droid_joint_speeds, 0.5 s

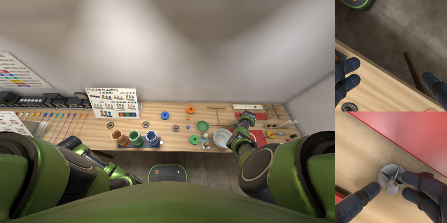R joints 42 28 44 -12 -33 -161, 511 -630 40, 0 0 -100, -60 80 0, 26, tips 0 -22 146, 12 21 146, -12 21 146. L joints 59 -14 126 -33 -89 -126, 191 519 213, 0 0 -100, -48 88 0, 76, tips 0 47 146, 12 -46 147, -12 -46 147. Torso joints 829. Base. Camera 100 -1 968, 50 0 -86, 0 -100 0

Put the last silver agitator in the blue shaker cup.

[0.00, 0.00, 0.00, 0.00, 0.00, 0.00, 0.92, 0.000, 0.019, 0.000, 0.000, -0.018, 0.000, 0.000, -0.015, 0.000, 0.00, 0.00, 0.00, 0.00, 0.00, 0.00, 0.40, 0.000, 0.000, 0.000, 0.000, 0.000, 0.000, 0.000, 0.000, 0.000, 0.000, 0.000, 0.000, 0.000]
